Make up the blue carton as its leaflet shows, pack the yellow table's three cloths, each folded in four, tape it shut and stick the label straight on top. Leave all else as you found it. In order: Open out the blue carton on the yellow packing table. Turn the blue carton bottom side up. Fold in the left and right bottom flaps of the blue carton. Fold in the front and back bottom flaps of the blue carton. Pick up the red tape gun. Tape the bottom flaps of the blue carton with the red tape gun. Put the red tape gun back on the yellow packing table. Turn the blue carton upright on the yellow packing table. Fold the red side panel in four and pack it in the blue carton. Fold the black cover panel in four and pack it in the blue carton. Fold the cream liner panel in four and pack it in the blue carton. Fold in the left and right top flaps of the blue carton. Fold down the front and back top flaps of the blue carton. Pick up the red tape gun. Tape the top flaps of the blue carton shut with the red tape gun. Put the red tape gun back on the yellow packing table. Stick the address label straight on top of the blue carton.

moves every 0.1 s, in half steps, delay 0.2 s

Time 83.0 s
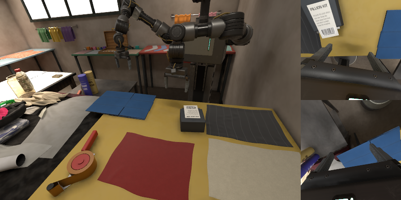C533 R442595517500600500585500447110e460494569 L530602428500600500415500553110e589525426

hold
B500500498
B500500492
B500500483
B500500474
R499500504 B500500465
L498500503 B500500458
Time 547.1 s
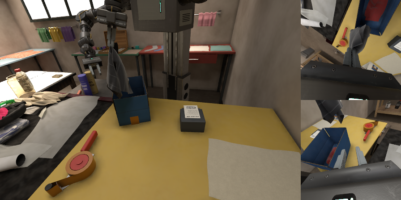C533 R414578449541545421412496453030e377510556 L455532405475594478596527510003e509438382

R512484487490492493500e501508488 L495502487509468509500
R514486488490494493500e501510491 L495504487510468510500
R512484487489494492500 L495504487510468510500
R511484488490494490500 L493502485510468507500
R512484487490494490500 L493502485510468507500
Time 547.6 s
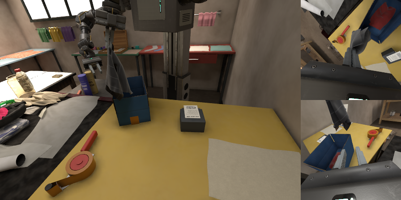C533 R417574446548535420415499448030e377511553 L453533402474594478586533539003e510440379

R511486488490494493500 L494504488509470509500
R507490493493496495500 L496502492505482506500
R502494497497498498500
hold
L502500501500500500500
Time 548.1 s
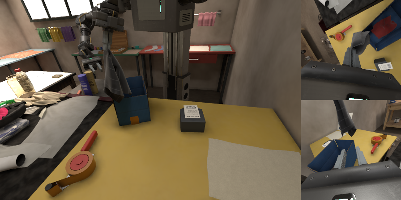C533 R419571443554526420417500444030e377513551 L452533399473594479573534559003e511442377

hold
hold
hold
R500502497
hold
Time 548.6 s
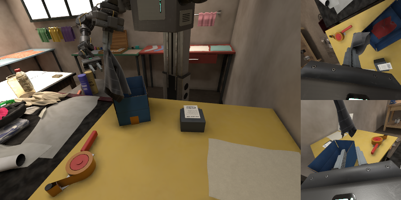C533 R419570443554526420417500444030e377513551 L452533399473594479573534559003e511442377

hold
hold
hold
hold
hold
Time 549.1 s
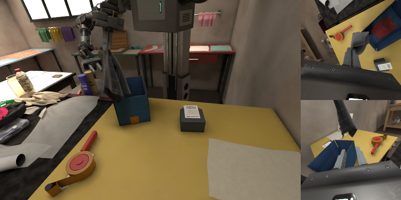C533 R419571443554526420417500444030e377513551 L452533399473594479573534559003e511442377

hold
B501500504
B504500515
B507500530
R502500494 L502500494 B509500543
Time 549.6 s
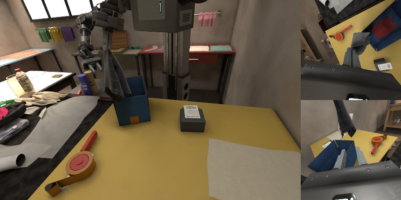C533 R419571442555526420418500443030e376513548 L453533398474594478573534560003e513442376

B512501554
R505500493 B515501564
B516501570
L503500500500498500500 B517501574
B517501576
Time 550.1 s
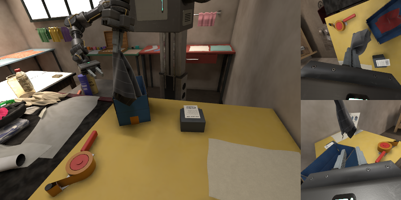C533 R430571418569526432430500429030e367514511 L471533381478594474560534572003e536442371

B517501575
B516501570
B515501563
B513501554
B510501542
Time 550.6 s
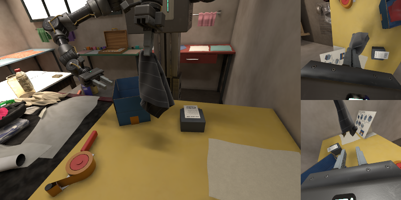C533 R452571389585526453452500412030e366514462 L501533364486594469538534586003e566442372

L497498505 B507500529
R497498505 B503500515
L495498504
R495498504
hold
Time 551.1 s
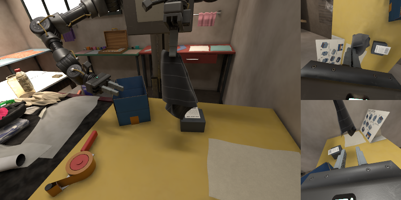C533 R463571378589526464462500407030e369513445 L515533360490594468527534590003e576442374

R500500500 L500500500
Le500494503
hold
hold
hold
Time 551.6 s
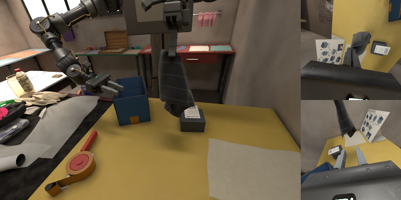C533 R463571379589526463462500407030e368514445 L515533360490594467527534590003e576441375

hold
hold
hold
hold
hold
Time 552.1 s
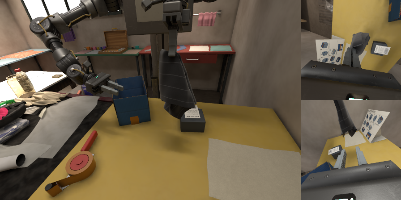C533 R463571379589526463462500407030e368514445 L515533360490594467528534590003e576441375

hold
hold
hold
hold
hold
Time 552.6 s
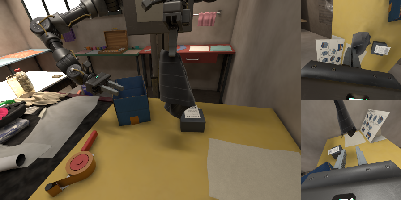C533 R463571379589526463462500407030e368514445 L515533360490594467527534590003e576441375

hold
hold
hold
hold
hold
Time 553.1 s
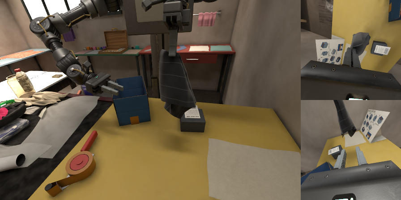C533 R463571379589526463462500407030e368514445 L515533360490594467527534590003e576441375

hold
hold
hold
hold
hold
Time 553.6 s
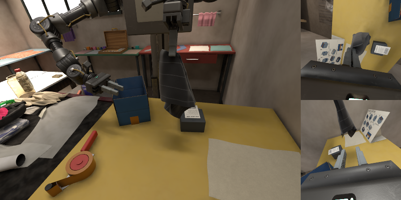C533 R463571379589526463462500407030e368514445 L515533360490594467527534590003e576441375

hold
hold
hold
hold
hold
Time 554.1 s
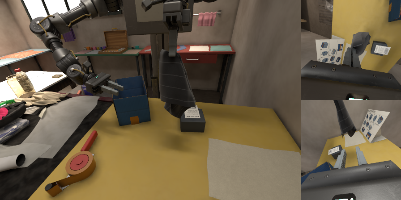C533 R463571379589526463462500407030e368514445 L515533360490594467527534590003e576441375

hold
hold
hold
R524498505498510499496
R545496510498522499500
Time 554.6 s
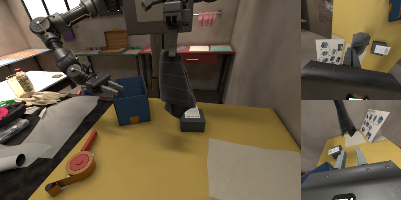C533 R463571379589526463462500407030e368514445 L515533360490594467527534590003e576441375

R557496516498528496500
R554494514498528496500
R554494514498528496500
R554494514497530498500
R554496514497530498500
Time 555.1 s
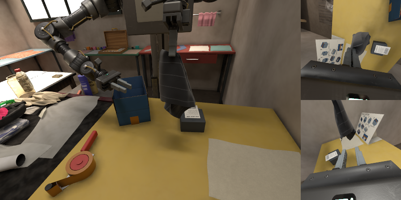C533 R474570381581523446445500416026e371523447 L515533360490594467527534590003e575441375

R553494511498528496500
R552496503498528496500e555572492
R552498493497528498500
R549500486497528498500
R550498485497528498500
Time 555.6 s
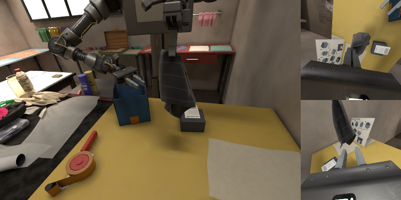C533 R487569383566520427426500433026e384541446 L515533360490594467527534590003e575441375

R549498486497528498500
R545500488498526499500
R530500492498518499500
hold
hold
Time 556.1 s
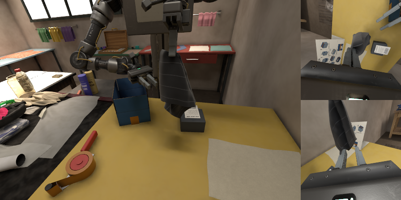C533 R499569380548518414413500451026e405559448 L515533360490594467527534590003e575441375

hold
hold
hold
R502500501
hold
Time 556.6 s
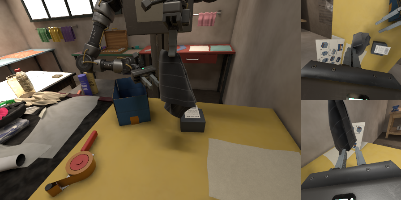C533 R500569380546517413412500453026e406560448 L514533360490594467528534590003e575441375

hold
hold
hold
hold
hold
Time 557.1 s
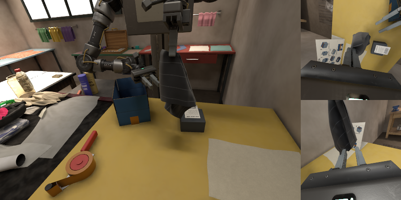C533 R500569380546517413412500453026e406560449 L515533360490594467528534590003e575441375

hold
hold
hold
hold
hold
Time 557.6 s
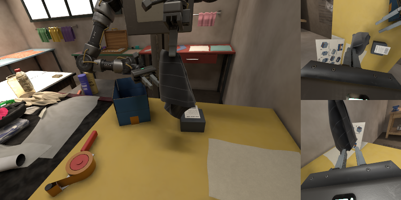C533 R500569380546517413412500453026e406560449 L515533360490594467527534590003e575441375

hold
hold
hold
hold
hold
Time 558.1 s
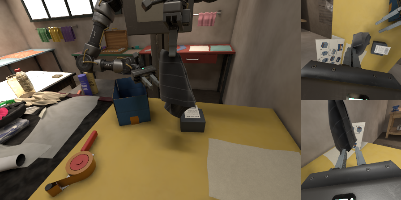C533 R500569380546517413412500453026e406560449 L515533360490594467527534590003e575441375

hold
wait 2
R507502487
R514504473
R517504466
R517502466
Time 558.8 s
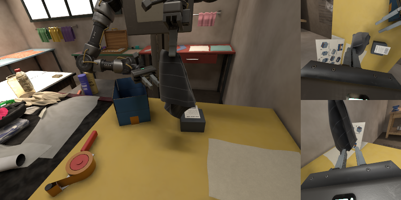C533 R501569378546517413412500453026e407560447 L515533360490594467527534590003e575441375

R517502466
R516504467e517490470
R514504466e517490470
R515504469e516492474
R510502480e510496485
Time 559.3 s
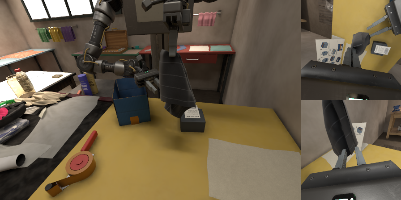C533 R505570369546517413412500453026e411558440 L515533360490594467527534590003e575441375

Re505498493
hold
hold
hold
hold
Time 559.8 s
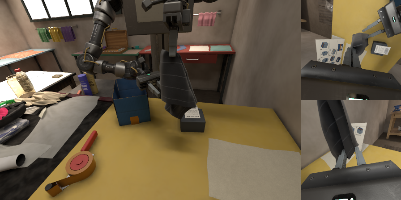C533 R507570366546517413412500453026e412557438 L515533360490594467528534590003e576441375

R502500501
hold
hold
hold
hold
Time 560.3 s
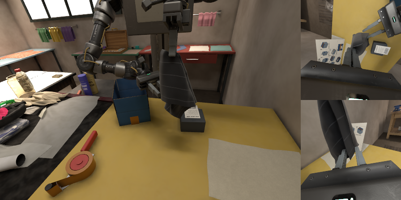C533 R507570366546517413412500453026e412557438 L515533360490594467527534590003e576441375

hold
hold
hold
hold
hold
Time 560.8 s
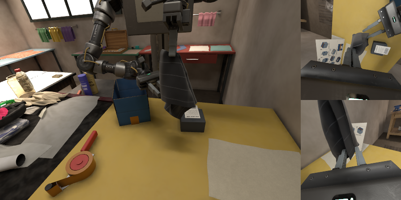C533 R507570366546517413412500453026e412557438 L515533360490594467527534590003e576441375

hold
hold
hold
hold
R500500500500500500474
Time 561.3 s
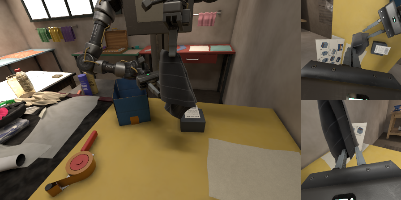C533 R507570366546517413412500453026e412557438 L515533360490594467527534590003e576441375

hold
hold
hold
hold
hold
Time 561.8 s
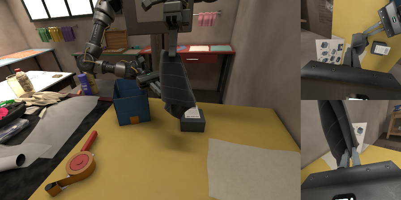C533 R507570366546517413412500453002e412557438 L515533360490594467527534590003e576441375

hold
hold
hold
hold
hold
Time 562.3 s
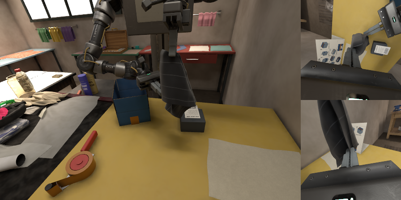C533 R507570366546517413412500453002e412557438 L515533360490594467527534590003e576441375

hold
hold
hold
hold
hold
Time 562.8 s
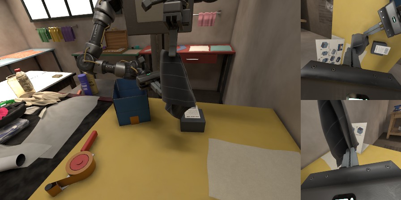C533 R507570366546517413412500453002e412557438 L515533360490594467527534590003e576441375

hold
R485488504505494503500
R469478509508488506500
R457470511510484507500
R459474512510484507500
R462472512511484505500
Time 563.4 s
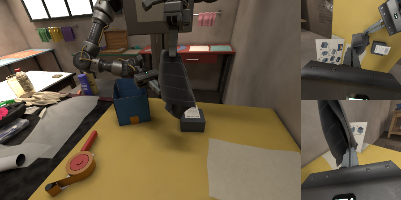C533 R503568367550522416414499449002e403550436 L515533360490594467527534590003e576441375

R462472512511484505500
R463472510511482508500
R463472510511482508500
R467468508512480511500
R471462506512480511500e458388472
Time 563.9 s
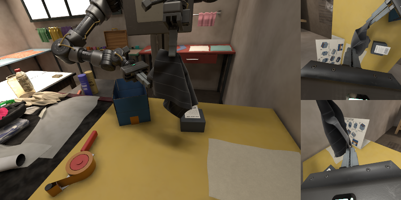C533 R493561370559532426422499437002e386531432 L515533360490594467527534590003e576441375

R474460501512478514500e468382469
R477460501514478515500
R478462504514478515500
R475460504514478515500
R473458503514478515500
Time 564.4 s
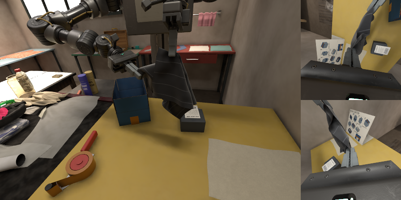C533 R486551371567545441435499424002e378504427 L515533360490594467527534590003e575441375

R476458503513478517500
R482458502512478518500
R490456500510476520500
R494456498511476523500
R494454498511476523500
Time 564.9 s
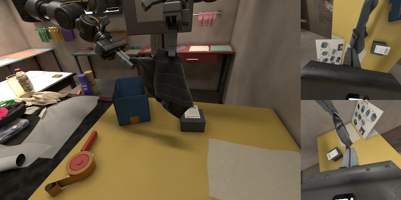C533 R480541372569561460450500413002e377483424 L514533360490594467528534590003e575441375

R491454499511476523500
R490458500509476521500
R494472501507484515500
hold
hold
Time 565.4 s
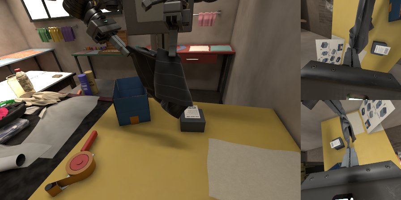C533 R478530371562576480469500405002e384466420 L515533360490594467527534590003e575441375

hold
hold
hold
hold
hold
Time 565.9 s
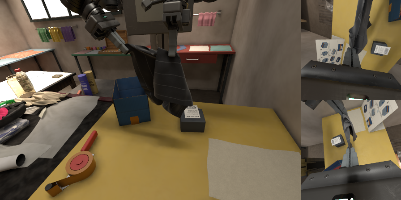C533 R478529371561577481470500405002e384466420 L514533360490594467527534590003e576441375

L500500500500500500526
L500500500
hold
hold
hold
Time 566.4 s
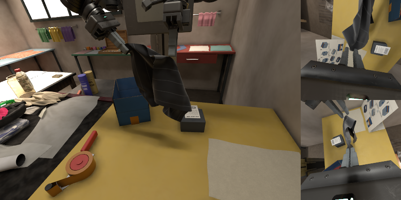C533 R478529372561577481470500405002e384466420 L515533360490594467527534590028e576441375

hold
hold
hold
hold
L507504497501512496500
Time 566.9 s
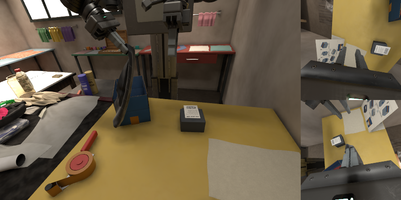C533 R478529372561577481470500405002e384466420 L515533360490594467527534590029e576441375

L516508494500524493500
L521512491500530490500
L521512491500530490500
L521512491500530490500
L520510492500530490500
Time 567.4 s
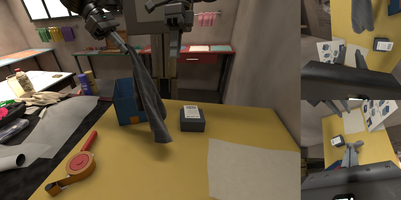C533 R478529372561577481470500405002e384466420 L518535359490595469543532584029e579443374

L519510491500530490500
L519512491500530490500
L520512492500530490500
L520512492501530491500e514502500
L520510492501530491500
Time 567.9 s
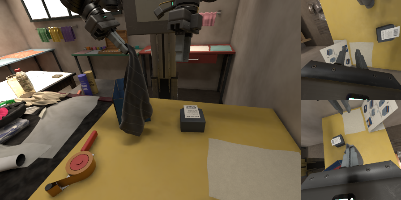C533 R478529372561577481470500405002e384466420 L523538356491596472567527569029e584446373

L519510491500530490500
L519512491500530490500
L517514493500530490500
L515516496501530491500
L512518497503534492500
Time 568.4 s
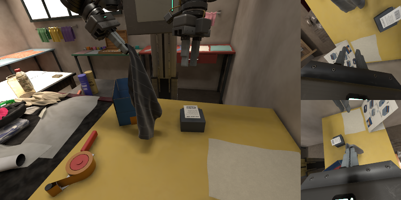C533 R478529372561577481470500405002e384466420 L528541354492596475585520549029e588447373

L508520499505534493500
L508522499506534495500
L509522501507534493500
L509522501505536493500
L507520500505536493500
